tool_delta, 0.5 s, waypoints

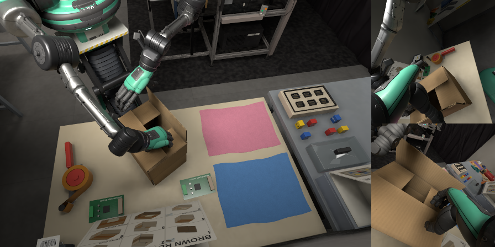R -109 697 326, -8 100 4, 77 4 63, 48, tips 13 13 124, 21 77 126, 4 77 125, -13 78 122, -28 79 109. L -173 613 484, 1 100 0, 78 -1 63, 96, tips 15 36 106, 21 -130 107, 4 -130 108, -13 -130 105, -30 -124 85. Base. Camera 1711, 0 86 51, 100 0 0

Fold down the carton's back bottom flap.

R501495507490502502468t503524496i499486498m500491499r500495500l500495500 L476495504500500500500t500500500i500500500m500500500r500501500l500499499 B500500500
